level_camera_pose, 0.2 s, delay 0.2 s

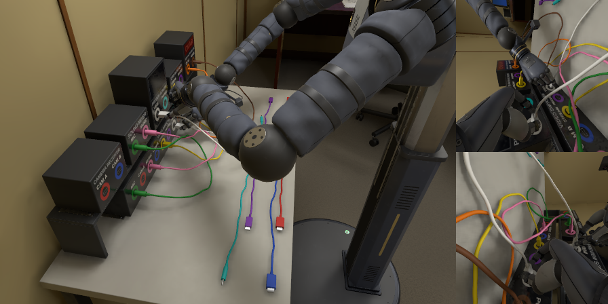R -155 622 951, -72 69 8, -13 -2 -99, 6, tips 18 32 124, 16 61 125, 7 45 63, -10 43 56, -22 42 51. L -173 507 837, -73 66 15, -21 -1 -98, 5, tips 15 -33 124, 15 -62 126, 6 -45 63, -10 -43 56, -22 -42 51. Base. Camera 673, 0 61 79, 100 0 0
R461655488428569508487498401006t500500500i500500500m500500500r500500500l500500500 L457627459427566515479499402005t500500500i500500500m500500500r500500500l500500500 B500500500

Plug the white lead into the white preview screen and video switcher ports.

R460656489427569504492498400000t501532485i506469485l501499500 L455627458427566519474499404000t502467484i507534483l501501501
